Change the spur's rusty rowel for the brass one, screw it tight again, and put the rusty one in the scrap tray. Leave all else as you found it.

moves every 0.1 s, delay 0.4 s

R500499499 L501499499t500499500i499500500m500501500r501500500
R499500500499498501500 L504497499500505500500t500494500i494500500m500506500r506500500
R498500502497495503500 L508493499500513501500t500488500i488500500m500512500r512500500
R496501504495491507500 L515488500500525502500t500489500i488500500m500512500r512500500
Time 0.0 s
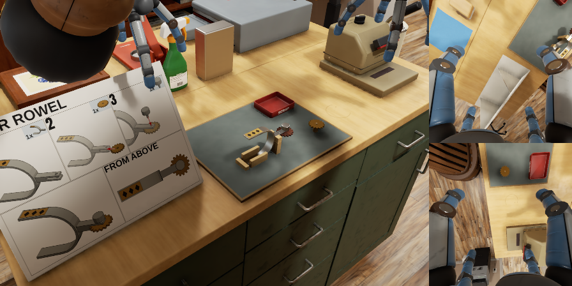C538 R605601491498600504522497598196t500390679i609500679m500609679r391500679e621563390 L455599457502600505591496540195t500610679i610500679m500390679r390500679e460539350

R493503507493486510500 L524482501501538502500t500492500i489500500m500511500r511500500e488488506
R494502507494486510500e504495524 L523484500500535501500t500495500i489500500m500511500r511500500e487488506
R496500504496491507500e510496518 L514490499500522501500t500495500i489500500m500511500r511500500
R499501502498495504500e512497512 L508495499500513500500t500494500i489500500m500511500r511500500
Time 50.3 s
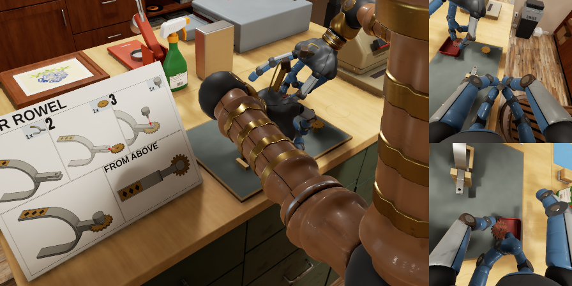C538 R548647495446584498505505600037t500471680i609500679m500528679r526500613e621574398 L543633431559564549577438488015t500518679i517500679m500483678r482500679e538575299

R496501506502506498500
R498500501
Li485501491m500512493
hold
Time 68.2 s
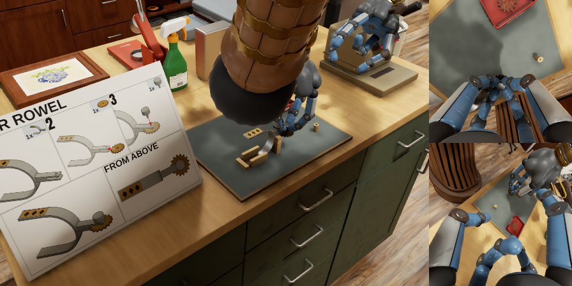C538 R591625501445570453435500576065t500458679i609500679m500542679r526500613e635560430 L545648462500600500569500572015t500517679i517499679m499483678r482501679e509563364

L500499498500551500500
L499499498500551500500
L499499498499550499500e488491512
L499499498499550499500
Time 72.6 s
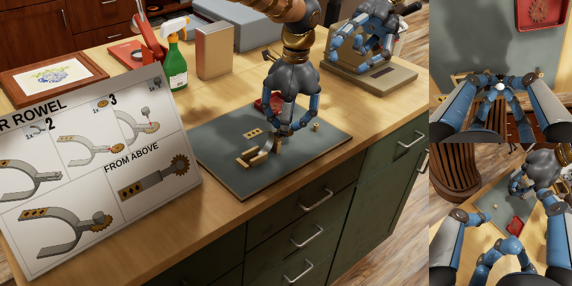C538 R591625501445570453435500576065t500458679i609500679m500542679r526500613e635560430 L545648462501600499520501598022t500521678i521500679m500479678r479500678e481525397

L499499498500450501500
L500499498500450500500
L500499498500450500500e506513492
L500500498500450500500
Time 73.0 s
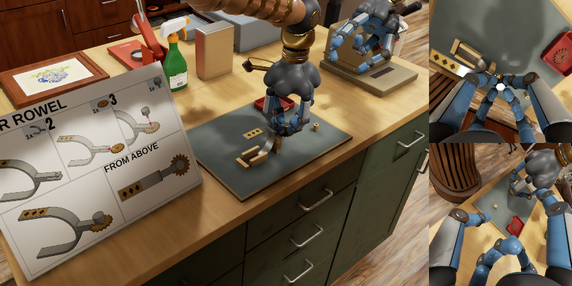C538 R591625501445570453435500576065t500458679i609500679m500542679r526500613e635560430 L545648462501600500447500585024t500522679i523500679m500478679r478500679e481531392

L500500499500450501500
L500499499500450501500e509512492
L500499498501451500500
L499499498501451500500
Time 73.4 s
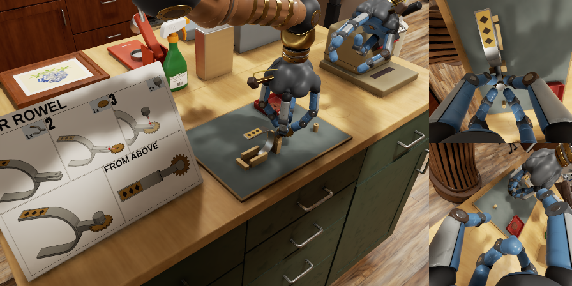C538 R591625501445570453435500576065t500458679i609500679m500542679r526500613e635561430 L545648462500600499403501523025t500522679i523500679m500477679r477500678e482538387

L499499498500450500500e512512492
L500499498500450501500
L500500499500449501500
L500500498500448500500e513511492
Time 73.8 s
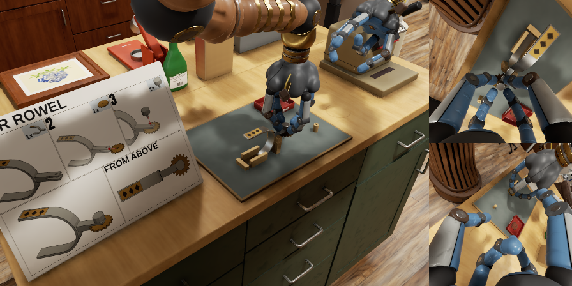C538 R591625501445570453435500576065t500458679i609500679m500542679r526500613e635561430 L545648462500600500414500449025t500522679i523500679m500477679r477500678e485544382

L500499498501448500500
L500499498501448501500
L500500498500449501500e514509495
L500499499500450500500
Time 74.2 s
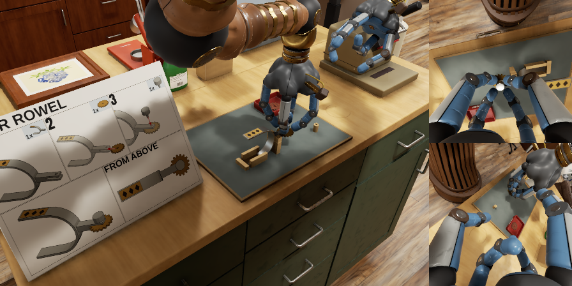C538 R591625501445570453435500576065t500458679i609500679m500542679r526500613e635560430 L545648462500600499475499403025t500522679i523500679m500477679r477500679e490550377

L500499499501450500500
L500499498501450501500e512505495
L500499498500450501500
L499499498500450500500
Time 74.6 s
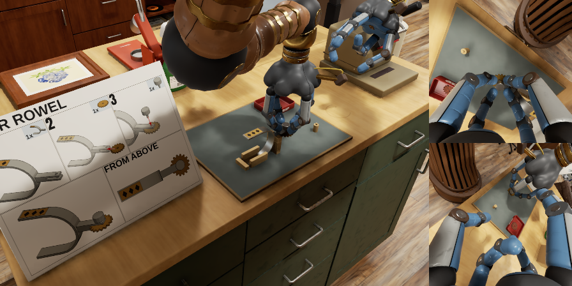C538 R591625501445570453435500576065t500458679i609500679m500542679r526500613e635560430 L545648462500600499553499415025t500522679i523500679m500477679r477500679e495556372

L500500498500451500500
L500499499501451501500e510504498
L500499498501450501500
L499499498500451501500
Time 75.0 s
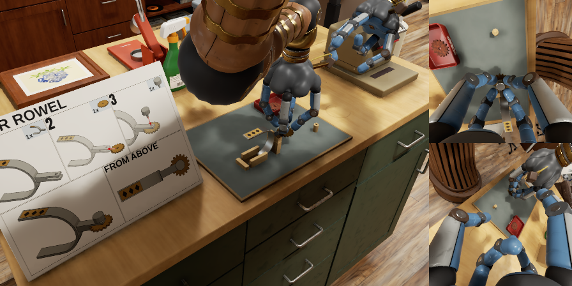C538 R591625501445570453435500576065t500458679i609500679m500542679r526500613e635560430 L545648462500600499597500477025t500522679i523500679m500477679r477500679e501559369

L500500498500466500500
L500499499501486500500
hold
hold
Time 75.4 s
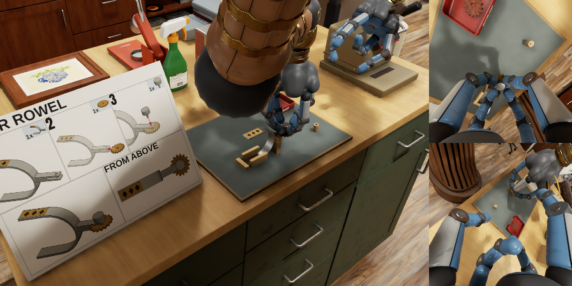C538 R591625501445570453435500576065t500458679i609500679m500542679r526500613e635561430 L545648462500600500586500552025t500522679i523500679m500477679r477500679e506562366

Li499500500m500501500
L500499498500501500500t500496500i495500500m500505500r504500500
hold
L500499498500501500500t500496500i495500500m500505500r504500500
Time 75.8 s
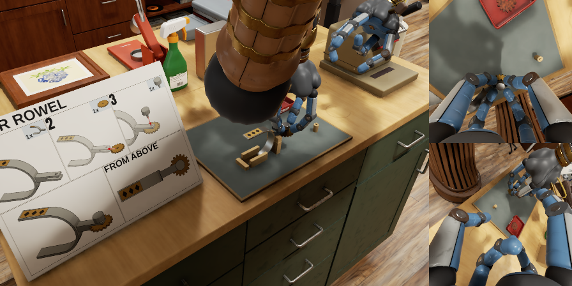C538 R591625501445570453435500576065t500458679i609500679m500542679r526500613e635561430 L545648462500600500565500576025t500522679i523500679m500477679r477500679e508563364

L499499498500502500500t500500501m500505500r505500500
L499499498500503500500t500501500i500500499m499500500r505500500
L500500498500508500500t500498499i497500499m500502499r501500499
L500500499500516500500t500493497i491500496m500508496r506500496
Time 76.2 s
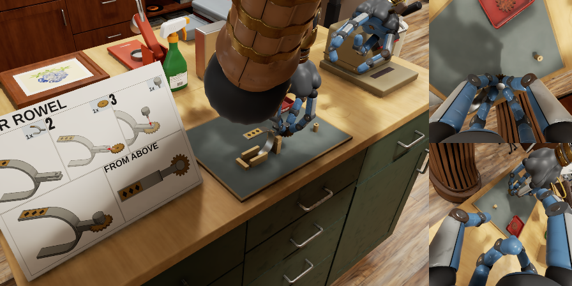C538 R591625501445570453435500576065t500458679i609500679m500542679r526500613e635561430 L545648462500600500566500575019t500519679i519500679m500481679r480500679e508563364

L499499499500530500500t500490495i485500493m500514493r511500493e491494509
L499499499500543500500t500488494i482501490m501518490r516499491
L499499499500549500500m501517490
L500499498500550499500e488492509
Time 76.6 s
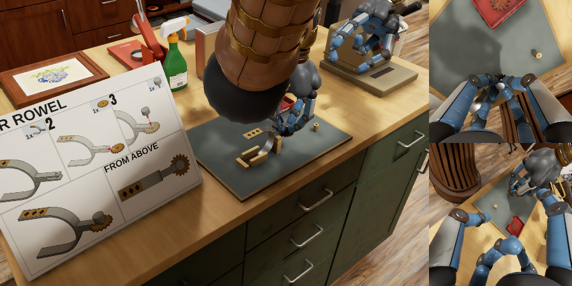C538 R591625501445570453435500576065t500458679i609500679m500542679r526500613e635561430 L545648462500600500574500568018t500519679i519500680m500482679r482500679e508563365

L500499498500550499500
L500499498500550500500
L500499498500550500500e488489512
L500499498500550499500
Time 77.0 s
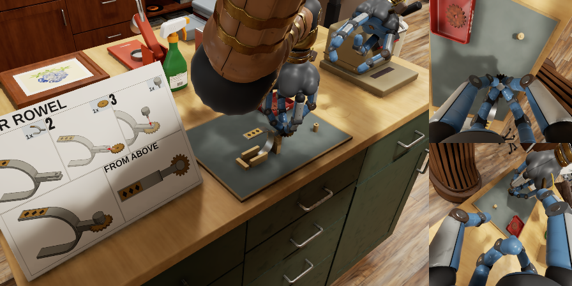C538 R591625501445570453435500576065t500458679i609500679m500542679r526500613e635561430 L545648462500600500600500508015t500518679i518499679m500483679r483500678e504561367

L500499498500550499500
L500499498500551500500e488487515
L500499498499552500500
L499499498499552500500i483503490m502517490
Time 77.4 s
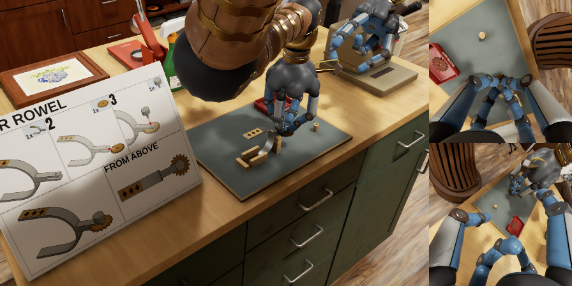C538 R591625501445570453435500576065t500458679i609500679m500542679r526500613e635560430 L545648462500600500577501436015t500517679i517499679m500483679r483500678e498558370

L500499498500552500500e489486515
L500499498500553499500
L499499498499552499500
L499499498499550500500e493484516
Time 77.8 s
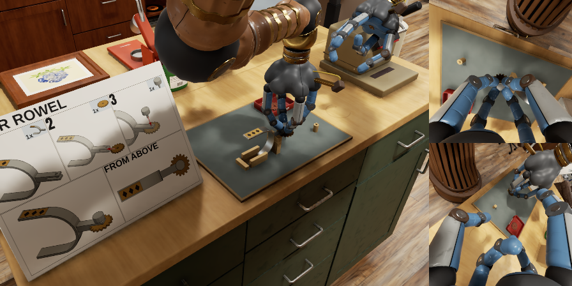C538 R591625501445570453435500576065t500458679i609500679m500542679r526500613e635560430 L545648462500600500508500400015t500517679i517499679m500483679r483500678e492553374

L500499498500550500500
L500499498500550500500
L500499498500550500500e495483515
L499499498500550500500
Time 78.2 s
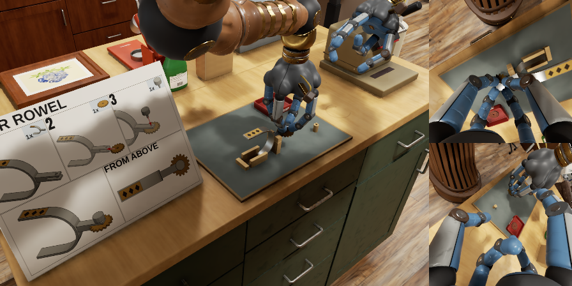C538 R591625501445570453435500576065t500458679i609500679m500542679r526500613e635561430 L545648462500600500433500425015t500517679i517499679m500483679r483500678e487548379

L499499498500550500500i484502491m503517491r515498492
L499499498499550500500
L499499498499550500500e499483514
L500499498500550499500
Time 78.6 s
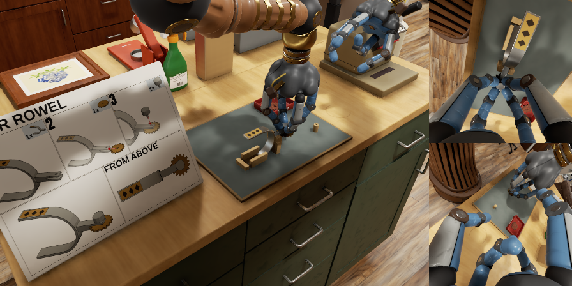C538 R591625501445570453435500576065t500458679i609500679m500542679r526500613e635561430 L545648462500600500400500493015t500517679i517500679m500483679r483500678e484541385

L500499498500549499500
L499499498500548500500e502486512
L499499498500548500500
L499499498500548500500e503486512
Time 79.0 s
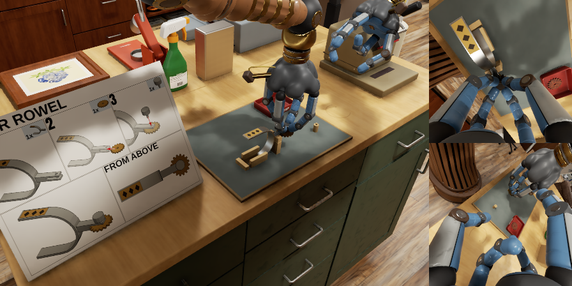C538 R591625501445570453435500576065t500458679i609500679m500542679r526500613e635561430 L545648462500600500424500565015t500517679i517500679m500483679r483500678e482534390

L499499499500548500500e504482515
L500499499500548500500e506477518
L499499499500547500500e507477518
L499499499500536499500
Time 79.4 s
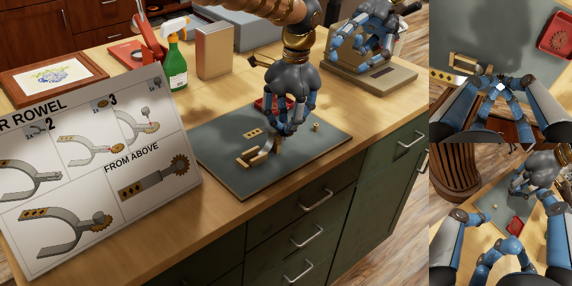C538 R591625501445570453435500576065t500458679i609500679m500542679r526500613e635560430 L545648462500600500489500599015t500518679i518500679m500483679r483500678e481528395

L499499499500517499500
hold
hold
L500499498500499500500t500492495i487501493m501513493r510499494
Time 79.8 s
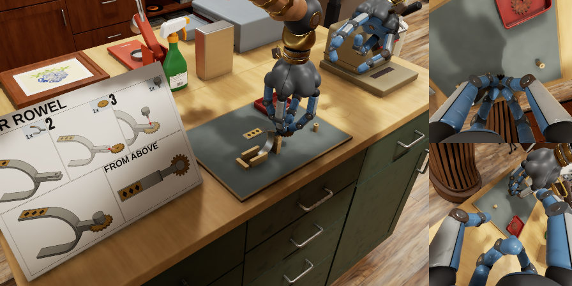C538 R591625501445570453435500576065t500458679i609500679m500542679r526500613e635561430 L545648462500600500557500582015t500518679i518500679m501483679r483500678e482519402

L500499498500497500500t500497498i496500498m500504498r504500498
L500499499500492500500t500501500i501500500m500499500r499500500
L500499499500485500500t500501500i501500500m500499500r499500500
L500499498500471500500t500502500i501500500m500499500r498500500e500522486
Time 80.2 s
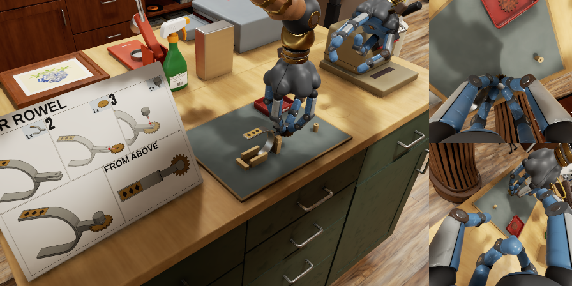C538 R591625501445570453435500576065t500458679i609500679m500542679r526500613e635561430 L545648462500600500564500577015t500518679i518500679m501483679r483500678e482518402

L500499498500458500500t500502500i502500500m499498500r498500500e499532478
L499500497500453500500t500503499i503500499m499497499r497500499
L499500498500452501500t500502500r498500500
L500500498500452501500m500497500
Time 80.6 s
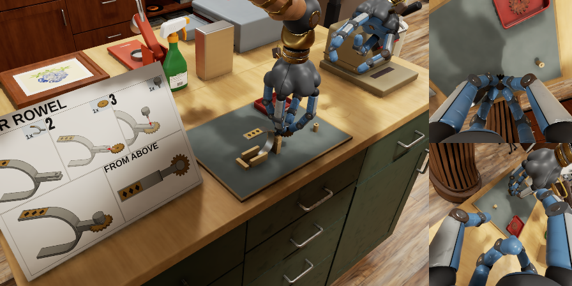C538 R591625501445570453435500576065t500458679i609500679m500542679r526500613e635561430 L545648462500600500548500588019t500520679i520501679m501481680r481499679e482519402

L500499499501452501500
L500499499501451500500r499501500e504512492
L500500498500450500500
L500499498500450500500
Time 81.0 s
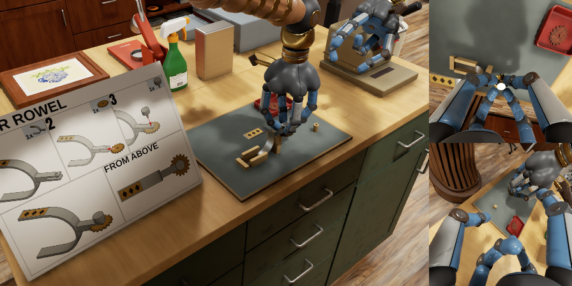C538 R591625501445570453435500576065t500458679i609500679m500542679r526500613e635561430 L545648462500600499478501598024t500523679i522501679m501478679r479499678e481530394

L500499497500450500500m499500500
L500499498500450501500r499500501e508513492
L500500499500450501500
L500500499500450501500
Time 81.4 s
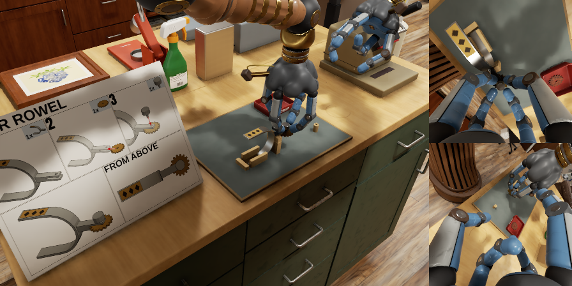C538 R591625501445570453435500576065t500458679i609500679m500542679r526500613e635560430 L545648462500600499417501555026t500523679i523501679m501477679r478500678e482536389

L500500498500450500500e510512491
L500499498501450500500
L499499498501450501500
L500500498500450501500e513511492
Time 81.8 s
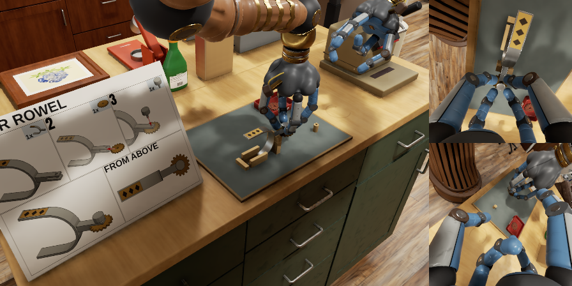C538 R591625501445570453435500576065t500458679i609500679m500542679r526500613e635561430 L545648462500600499402500480026t500523679i523501679m500477679r477500679e484543384

L500499498500449500500
L500499499501449500500
L500499498500450501500e513509493
L500499498500450501500
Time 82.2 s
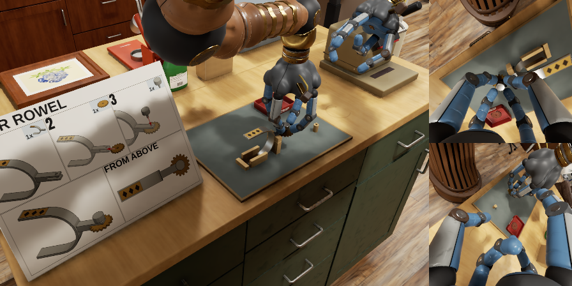C538 R591625501445570453435500576065t500458679i609500679m500542679r526500613e635561430 L545648462500600499444500417026t500523679i523501679m500477679r477500679e488549378

L500500499501450500500
L500500498501450500500e512506495
L499499498500450501500i500499500
L499499499500450501500
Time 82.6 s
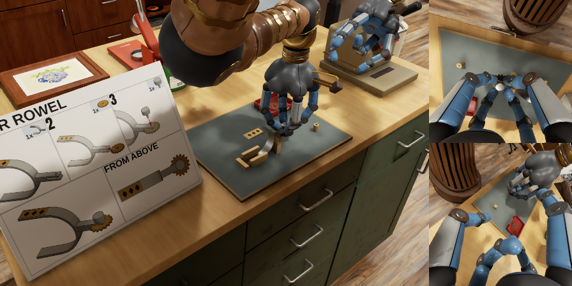C538 R591625501445570453435500576065t500458679i609500679m500542679r526500613e635561430 L545648462500600499519499402026t500523679i523501679m500477679r477500679e494554373

L501499498501450500500
L500499498501450500500e511505496
L500499498500450501500
L500499499500450501500
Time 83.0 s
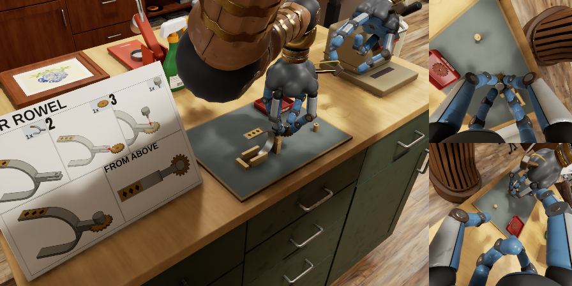C538 R591625501445570453435500576065t500458679i609500679m500542679r526500613e635560430 L545648462500600499583499444026t500523679i523500679m500477679r477500679e499558370

L500499499501450501500
L500499498501450501500e509503498
L500499498500456500500
L499500498500476500500
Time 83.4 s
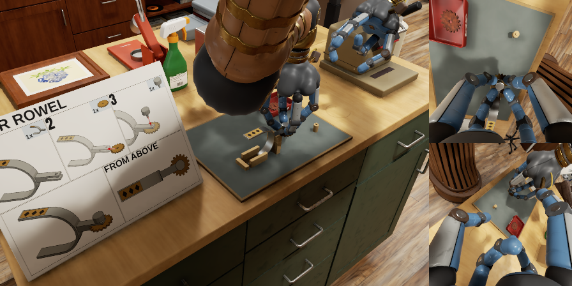C538 R591625501445570453435500576065t500458679i609500679m500542679r526500613e635560430 L545648462500600499598500518026t500523679i523500679m500477679r477500679e505561367

L500500498500493500500
hold
hold
hold
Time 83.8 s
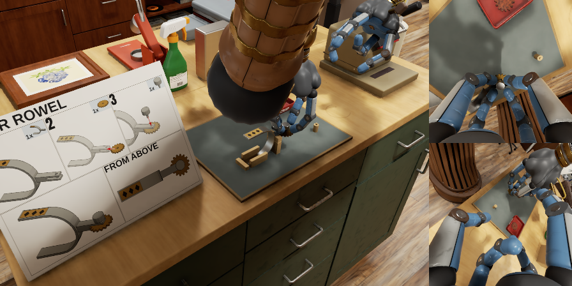C538 R591625501445570453435500576065t500458679i609500679m500542679r526500613e635560430 L545648462501600499564500577026t500523679i523500679m500477679r477500679e509563364

Lt500499500m500501500r502500500
L499499498501501500500t500495500i496500500m500505500r506500500
Lt500495500
L499499498500501500500t500495500i495500500m500506500r506500499
L500499499500502500500t500500499i495500500m500506499r506500499
L500499499500503500500t500498499i499500499m500502499r502500499
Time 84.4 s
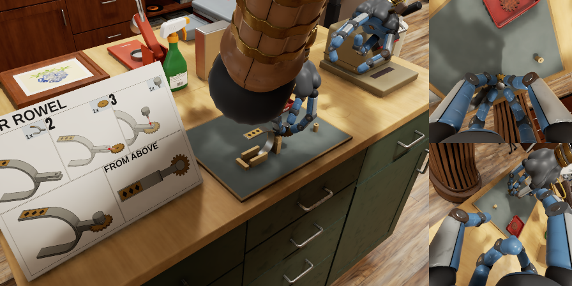C538 R591625501445570453435500576065t500458679i609500679m500542679r526500613e635560430 L545648462500600499563500578026t500523679i523500679m500477679r477500679e509563364

L499499498500508500500t500494497i493501496m500507496r507500496
L499499498500516500500t500489495i487501492m501513492r513500492
L500499499500530500500t500487493i483501491m501517490r517499490
L500499499500543500500i484501491e490494509
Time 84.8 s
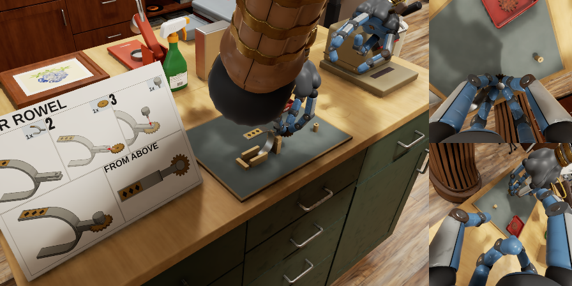C538 R591625501445570453435500576065t500458679i609500679m500542679r526500613e635560430 L545648462500600500564500577017t500519680i520499680m500482680r482500680e509563364

L500499498500549500500
L499498498500550500500
L499498499500550499500e487491510
L499499499500551499500
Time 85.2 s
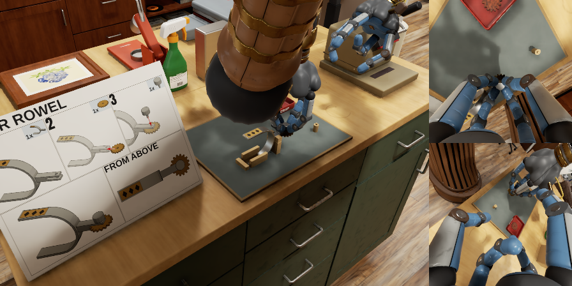C538 R591625501445570453435500576065t500458679i609500679m500542679r526500613e635560430 L545648462500600500583500556015t500518679i519499678m499483679r484500679e508563365

L499499499500551500500
L500499498500550500500e488490511
L500498498500550499500
L499498498500550499500
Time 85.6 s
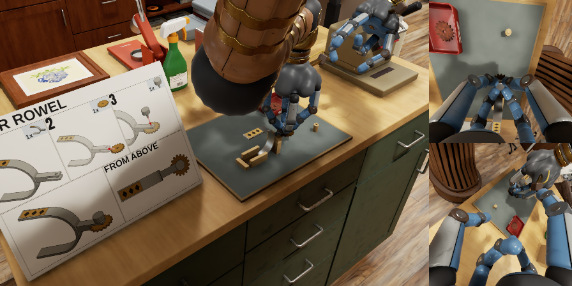C538 R591625501445570453435500576065t500458679i609500679m500542679r526500613e635561430 L545648462500600500599500483015t500517679i518499678m499483679r484500679e503561367

L500498498500550500500e488488514
L500499498500550500500
L500499498499550500500
L500498498499550500500e490485515
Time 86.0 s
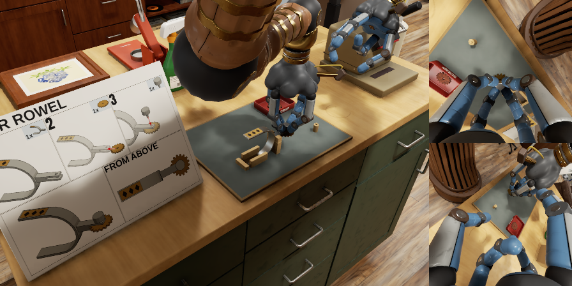C538 R591625501445570453435500576065t500458679i609500679m500542679r526500613e635560430 L545648462500600500558500418015t500517679i518499678m499483679r484500679e497557370

L500498498500550499500t500489494i484503491
L500498497500550499500
L500498497500550500500e491484516
L500499497499550500500
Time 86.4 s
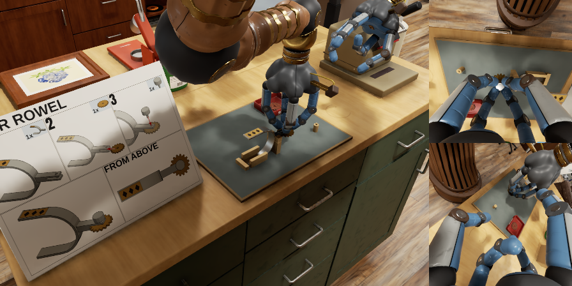C538 R591625501445570453435500576065t500458679i609500679m500542679r526500613e635561430 L545648462500600500484500401015t500517679i518499678m499483679r484500679e492553375

L499499497499550500500
L499498497500550500500
L499498497500550500500e495483515
L499499497500550500500
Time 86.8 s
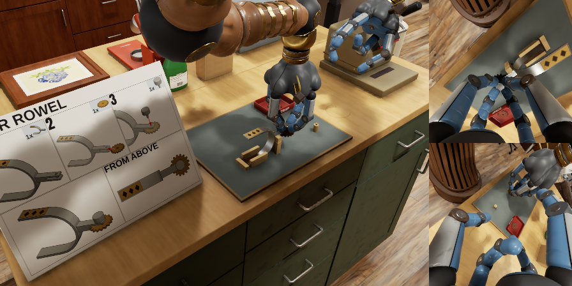C538 R591625501445570453435500576065t500458679i609500679m500542679r526500613e635561430 L545648462500600501419500441015t500517679i518499678m499483679r484500679e487547380

L499499498499550500500
L500499498499550500500e499484515
L499499498500550500500
L499498498500549499500
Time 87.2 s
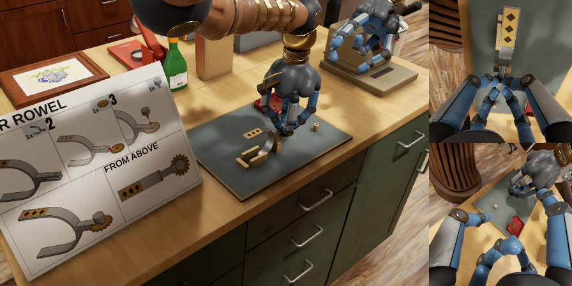C538 R591625501445570453435500576065t500458679i609500679m500542679r526500613e635560430 L545648462500600500401500515015t500517679i518499678m499483679r483500679e483541385

L499498498500548500500
L499499498500548500500e503485513
L500499498500548500500
L500498499500548500500e505474521
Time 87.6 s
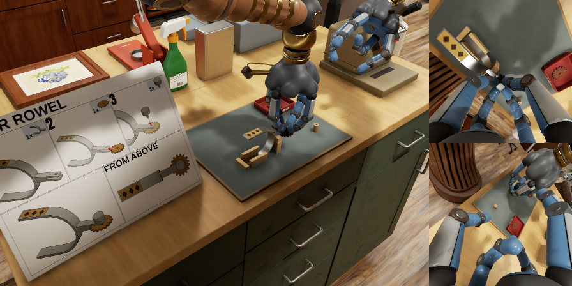C538 R591625501445570453435500576065t500458679i609500679m500542679r526500613e635561430 L545648462500600500440500580015t500518679i518499678m499483679r483500679e482534391

L500498499500548500500e509462530
L499498499500542500500e509470523
L499498499500523500500
hold
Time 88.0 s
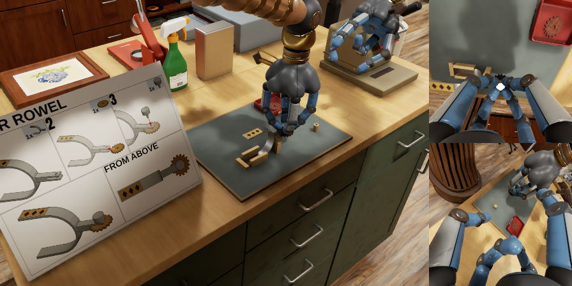C538 R591625501445570453435500576065t500458679i609500679m500542679r526500613e635560430 L545648462500600500510500599015t500518679i518500678m499483678r484500679e481528395

hold
L500498499500500500500
hold
hold
